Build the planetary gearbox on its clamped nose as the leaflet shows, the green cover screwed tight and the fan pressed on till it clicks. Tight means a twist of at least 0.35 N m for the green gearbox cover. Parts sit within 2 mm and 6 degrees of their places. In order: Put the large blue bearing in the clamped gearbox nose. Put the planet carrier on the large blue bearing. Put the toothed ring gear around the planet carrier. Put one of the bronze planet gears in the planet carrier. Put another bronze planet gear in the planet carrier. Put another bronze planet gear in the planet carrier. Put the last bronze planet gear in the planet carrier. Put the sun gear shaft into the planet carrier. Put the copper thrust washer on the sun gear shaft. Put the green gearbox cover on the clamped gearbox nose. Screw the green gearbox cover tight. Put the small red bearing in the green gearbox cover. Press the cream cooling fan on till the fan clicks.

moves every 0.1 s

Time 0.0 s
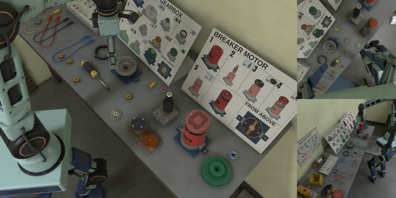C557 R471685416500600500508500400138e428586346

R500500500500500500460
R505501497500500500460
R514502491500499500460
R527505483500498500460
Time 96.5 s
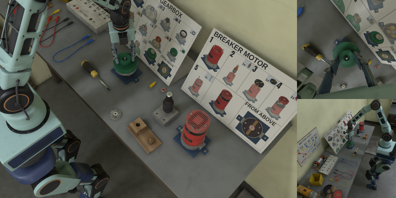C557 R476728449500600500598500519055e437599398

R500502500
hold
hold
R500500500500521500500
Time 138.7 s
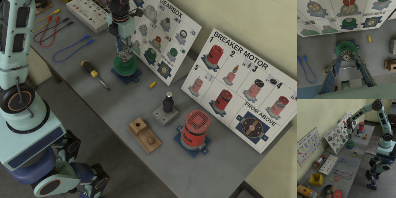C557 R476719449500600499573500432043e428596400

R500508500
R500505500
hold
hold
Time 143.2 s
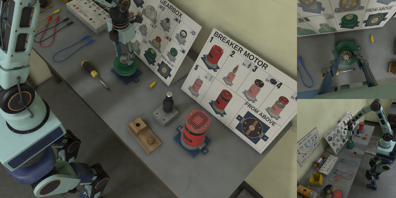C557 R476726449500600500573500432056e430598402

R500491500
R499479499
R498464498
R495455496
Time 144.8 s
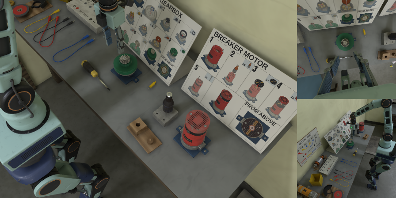C557 R468701442500600500573500432056e415588387

hold
hold
hold
hold
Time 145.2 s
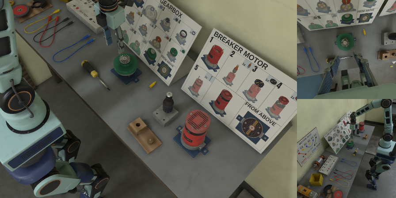C557 R468701442500600500573500432056e415588387

done
